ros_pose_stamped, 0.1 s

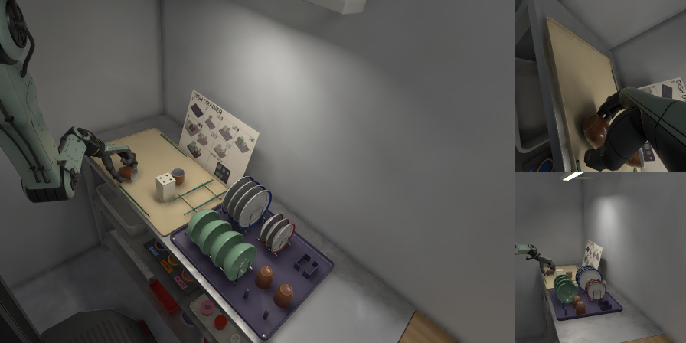R 402 383 836, 26 -37 -89, 82 57 0, 65, tips 20 14 149, 31 98 150, 8 98 150, -13 48 80. Base. Camera 60 -622 1729, 59 51 -63, 74 -65 16
pose: {position: {x: 0.4020, y: 0.3833, z: 0.8364}, orientation: {x: 0.449, y: 0.862, z: -0.107, w: 0.209}}
gripper: {position: 0.0652}
thumb: {thumb_x: 0.0200, thumb_y: 0.0138, thumb_z: 0.1487}
index: {index_x: 0.0309, index_y: 0.0980, index_z: 0.1498}
middle: {middle_x: 0.0080, middle_y: 0.0982, middle_z: 0.1499}
ring: {ring_x: -0.0132, ring_y: 0.0484, ring_z: 0.0796}
base: {forward: 0.0000, left: 0.0000, turn_left: 0.000}

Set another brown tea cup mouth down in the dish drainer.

pose: {position: {x: 0.4014, y: 0.3845, z: 0.8357}, orientation: {x: 0.435, y: 0.837, z: -0.153, w: 0.293}}
gripper: {position: 0.0636}
thumb: {thumb_x: 0.0199, thumb_y: 0.0155, thumb_z: 0.1487}
index: {index_x: 0.0309, index_y: 0.0979, index_z: 0.1498}
middle: {middle_x: 0.0081, middle_y: 0.0973, middle_z: 0.1499}
ring: {ring_x: -0.0132, ring_y: 0.0484, ring_z: 0.0797}
base: {forward: 0.0000, left: 0.0000, turn_left: 0.001}
